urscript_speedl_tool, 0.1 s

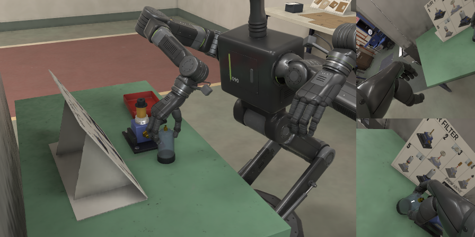R -37 568 995, 0 100 0, -88 0 -48, 47, tips 15 17 124, 24 80 125, 6 80 125, -10 40 60, -21 40 54. L 297 410 767, 0 100 0, 82 0 57, 52, tips 15 -13 124, 21 -80 125, 4 -80 125, -12 -81 122, -28 -83 109. Base. Camera 652, 0 45 89, 100 0 0

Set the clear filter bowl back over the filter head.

speedl(in_tool([-0.004, 0.000, -0.057, 0.01, 0.00, -0.22]), a=5) # right
rq_move(168) # right
set_thumb([0.000, -0.017, 0.005]) # right
set_index([0.000, 0.010, 0.000]) # right
set_middle([0.000, 0.000, 0.000]) # right
set_ring([0.000, 0.009, -0.015]) # right
set_little([-0.006, 0.005, -0.013]) # right
speedl(in_tool([0.000, 0.000, 0.000, 0.00, 0.00, 0.00]), a=5) # left
rq_move(116) # left
set_thumb([0.000, 0.000, 0.000]) # left
set_index([0.000, 0.000, 0.000]) # left
set_middle([0.000, 0.000, 0.000]) # left
set_ring([0.000, 0.000, 0.000]) # left
set_little([0.000, 0.000, 0.000]) # left
set_base([0.000, 0.000, 0.00])
